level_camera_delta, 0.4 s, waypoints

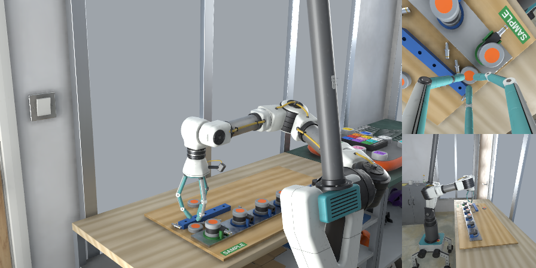R -11 676 1377, 0 100 0, -54 0 -84, 22, tips 0 -17 199, 15 9 200, -15 9 200. Base. Camera 742, 0 28 96, 100 -1 0

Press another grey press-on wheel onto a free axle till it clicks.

R500520500500499501499t500501500i500500500m500500500 B500501500
